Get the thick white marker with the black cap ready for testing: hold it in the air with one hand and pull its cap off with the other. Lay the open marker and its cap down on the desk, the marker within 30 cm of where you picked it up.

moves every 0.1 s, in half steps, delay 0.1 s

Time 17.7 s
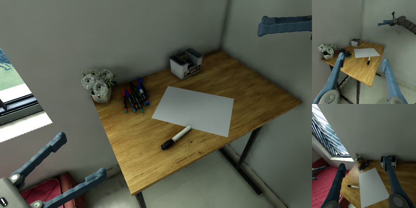C545 R568563386412518543547524585124e659580287 L451591304560518578578509439124e412575169

hold
R496504498501498498500
R489512494504496497491
R474526488506490494500
R456544481510482490491
R437562473515476485500
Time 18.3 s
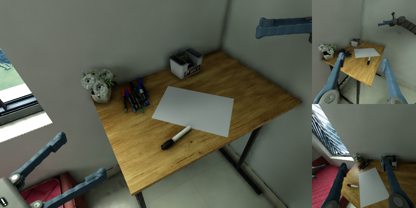C545 R566564385411519541545522587115e658581288 L451591304559518578578509439124e412575169

R423578465519470483491
R416588461522466480500
R413592459523464478491
R413592459521462477500
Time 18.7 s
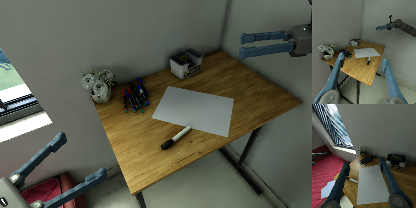C545 R552579379407526526529506596092e652585293 L451591304559518578578509439124e412575169

R417588460520462477494
R427582463518464476500
R437574466515464472495
R447564469512466470500
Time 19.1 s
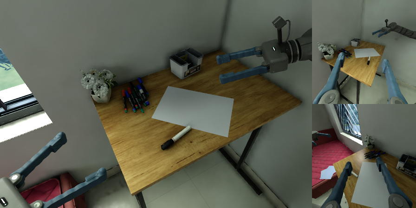C545 R539592373407535511509494599082e647586299 L451591304559518578578509439124e412575169

R456558472508466468494
R461554472507466467500
R463552471507466465495
R465552472507466465500
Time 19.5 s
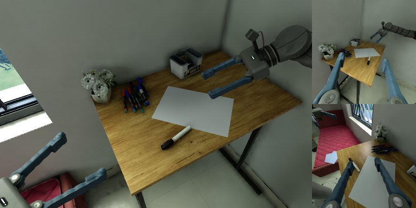C545 R531603368414551495487488598071e640582309 L451591304559518578578509439124e412575169

R464550474507466465495
R464550474507466467500
R464550474507464467494
R464552474507466465500
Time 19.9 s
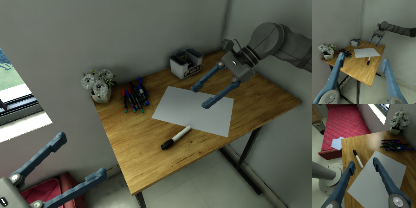C545 R524612364429567481465489593061e631577319 L451591304559518578578509439124e412575169

R466550475507466465496
R468546476507468467500e420476543
R472542480506472472500
R477532483505478478500
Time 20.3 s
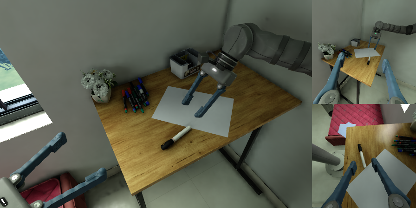C545 R518621359448581471445495583051e618572328 L451591304559518578578509439124e412575169

R483522489504484484500
R492512493
R496506498500496496500
hold
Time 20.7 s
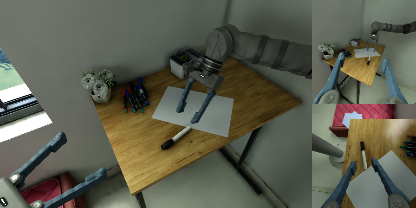C545 R515626357461586468435500576051e609570332 L451591304559518578578509439124e412575169

hold
R498504499500500500494
R496516495
R491534491500500500484
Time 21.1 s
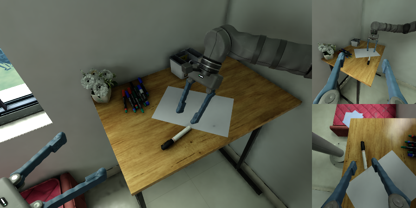C545 R515626357462586467435500576051e609570332 L451591304559518578578509439124e412575169

R486556483
R484574480500500500483
R485576481
R491566488
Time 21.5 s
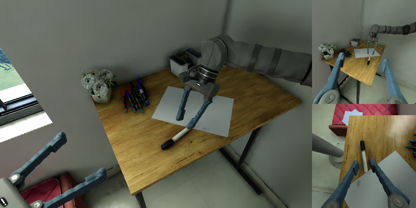C545 R512634355462586467435500576034e607574330 L451591304559518578578509439124e412575169

R494548494
R496532498
R498518499
hold
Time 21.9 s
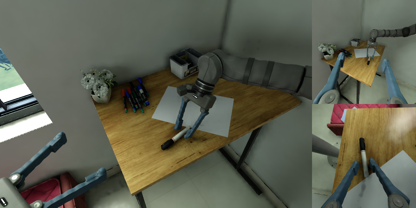C545 R511643353462586467435500576034e605578328 L451591304559518578578509439124e412575169

hold
R500502500500500500466
hold
hold
hold
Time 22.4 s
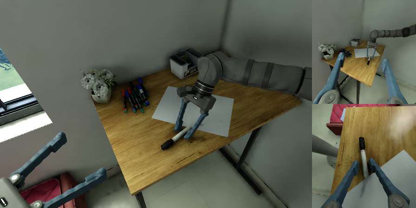C545 R511644353462586467435500576034e605578328 L451591304559518578578509439124e412575169

hold
hold
hold
hold
R500492500 L505504507498502504496
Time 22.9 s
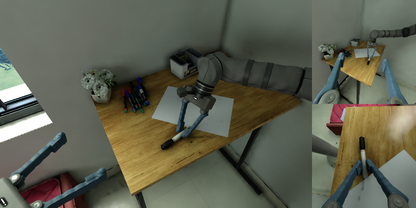C545 R511644353462586467435500576014e605578328 L451591304559518578578509439124e412575169

R502482501 L512508520495506509485
R504462505 L525516538493510517500
R506446506e511482508 L536522556489516524473
R506440506 L540526560489518528500
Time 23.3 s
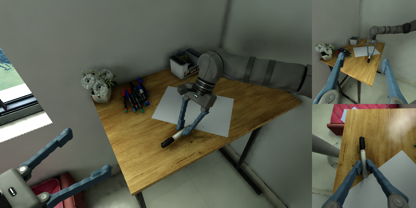C545 R512641353462587467435500576014e605577328 L454592308561523575575512435119e407573174

R504440505 L536526559489516528500e423442613
R504444505 L532524554490516527488e453478604
R500448504500504500500 L531524556487516527500e480522599
R493450505500508500500 L534526559486516529488e498550604
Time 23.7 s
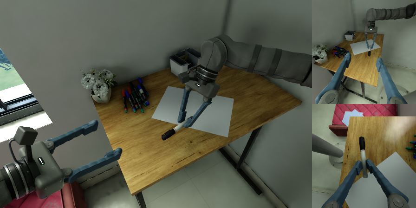C545 R512630354462587468435500576014e607573330 L461597318564538567565519427085e393564194

R482456504501514498500 L539528567486516531500
R470464504501522498500 L542530573486518534488
R460470506502528496500 L544530578485520535500
R458472507502532496500 L546530579486522538489
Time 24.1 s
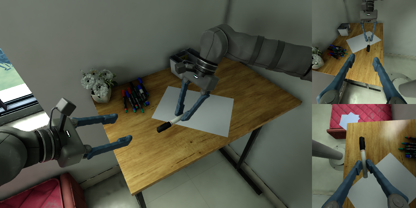C545 R509623355460587472443500582014e607571331 L468602330562554556553524419061e394574213

R456472506502532496500 L545528577487522536500
R459474505504532497500 L544526574486520534496
R466480504503526499500 L535522560489516528500
R476486503503518499500 L526516544490512522500
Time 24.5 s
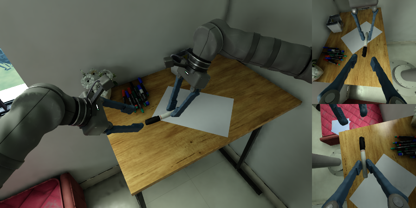C545 R502618356458588481459500591014e604571332 L476607343556571544537526411046e400579239

R486492501500510500500 L514508524495506513500
R493496501
R497498501500502500500
R500500500
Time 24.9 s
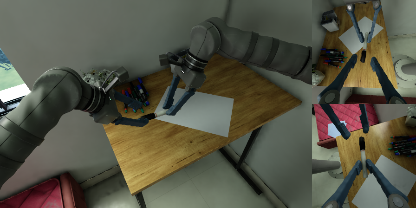C545 R499617357457589484465500594014e602571332 L478609347552576539531526409046e404579251

hold
L500500500
L504504502500500500497
L511514508
L524526515500500500493
L531538522
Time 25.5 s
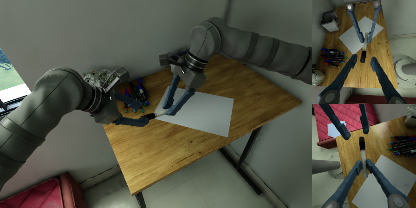C545 R499617356457589484465500594014e603571332 L479609348552576539531526409046e405579251

L532544524499498502497
L525540521
L516530516
hold
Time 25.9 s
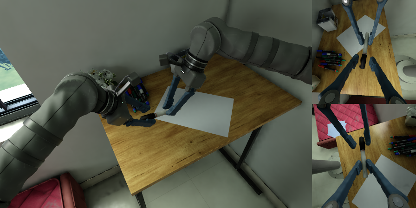C545 R499617357457589484465500594014e602571332 L484616351551577539532526409036e410583255

L504508502
hold
L500500500500500500464
L500500500
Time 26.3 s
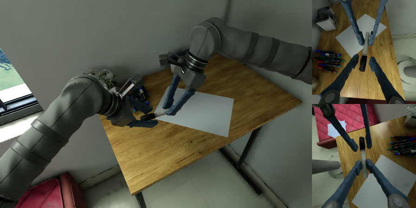C545 R499617357457589484465500594014e602571332 L485619352551577539532526409036e411584255

hold
hold
hold
hold
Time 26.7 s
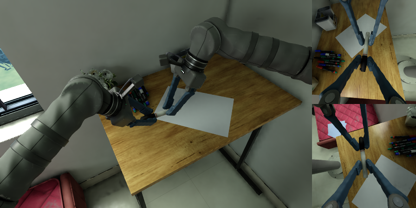C545 R499617356457589484465500594014e603571332 L485619352551577539532526409019e411584255

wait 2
L496500498
L490500497
L481500492
L472500489e489500478
L462502486
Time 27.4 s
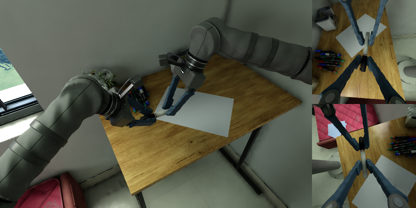C545 R499617356456589484465500594014e602571332 L484618352551576539532526409018e411584255

L455504487
L467500489
L477502492
L484500496
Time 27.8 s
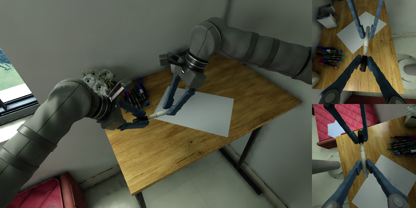C545 R499617357457589484466500594014e603571332 L478619350551577539532526409018e408584251

hold
L497500501
hold
hold
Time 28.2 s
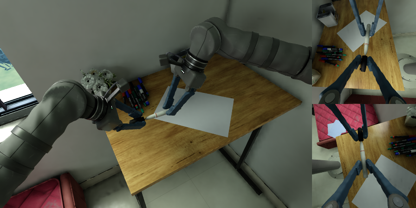C545 R499617357457589484465500594014e603571332 L476619349551577539532526409018e407583250

L489502496
R501502498 L477502492
R502510492 L468504492
R506522485 L467508498496500498500
R514544469498502504500 L467524519490496497500
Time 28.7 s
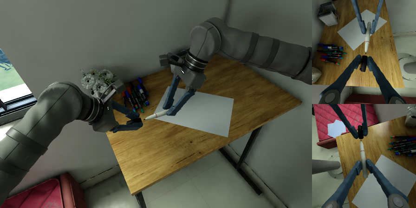C545 R499618356457589484465500594014e603571332 L473619348551577540532526409018e406582248

R521564457497504505500 L465540543480492496500
R525580450497506505500e544564453 L472560569472488494500
R522584451497506505500 L480572587467486493500
R517580461 L488580580471488495500
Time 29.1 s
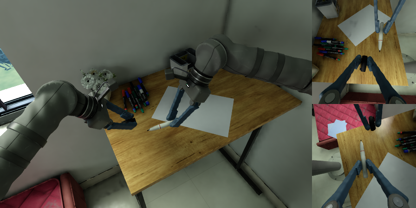C545 R502627350454588484467500595014e608578327 L468625354552579533536516408018e408582254

R512572474498502504500 L495580563477490497500
R505558487 L497572535
R503546495 L499560515
R501532498 L500540504499498502500
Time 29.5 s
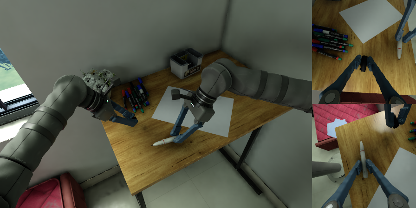C545 R504640344452586484469501595014e612586321 L466639366553581524541500409018e419583268

R500520500 L499526502
hold
hold
hold
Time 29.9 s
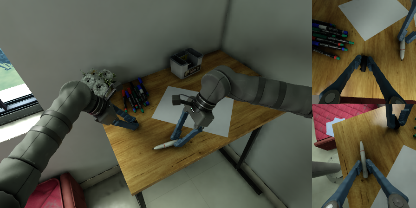C545 R504644344452586484469501595014e611588319 L466644367552582524542500409018e421584269

hold
R500500500502500501521 L500500500500500500521
hold
hold
hold
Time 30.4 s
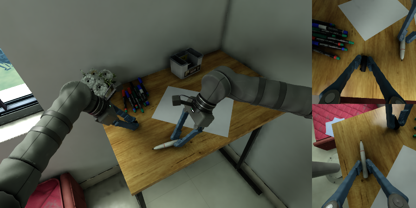C545 R504644344452586485469500595015e612588319 L466644367552582524542500409018e421584269

hold
hold
hold
hold
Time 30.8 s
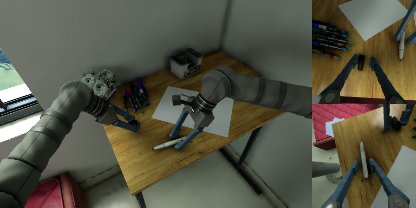C545 R504644344452586485469500595034e612588319 L466644367552582524542500409039e421584269

R501496498 L500498500
R501486498 L498488499
R504464502500500500511 L496466498500500500510
R505440503 L492440498
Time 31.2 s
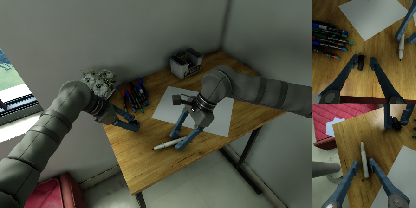C545 R505643344452586484469500595035e612588319 L466643367552582524542500409039e421584268

R511416506500500500531 L489416496500500500528
R515400506e516460525 L483400493
R517400507500500500520e514460524 L484402491500500500535
R513418505 L486418492
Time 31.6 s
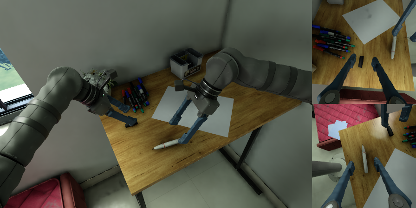C545 R506629345452586485469500595071e614582323 L464629366552582524542500409066e416579268

R510444503 L491446495
R504472500498500499500 L496472498
hold
R500498500
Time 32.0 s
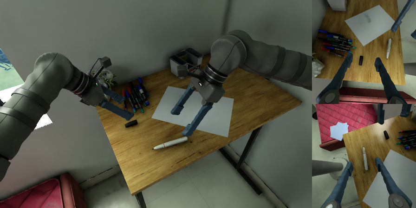C545 R508619345452586485469500595075e616577325 L462620365552582524542500409074e412574268

hold
hold
L500500500
hold
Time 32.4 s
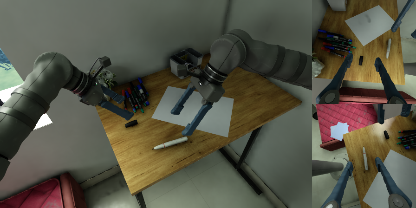C545 R508619345452586484469500595075e616577326 L462619365552582524542500409074e412574268

hold
hold
hold
hold
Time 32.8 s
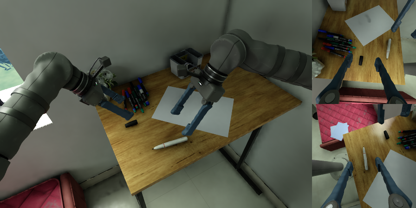C545 R508619345452586484469500595075e616577326 L462619365552582524542500409074e412574268

done
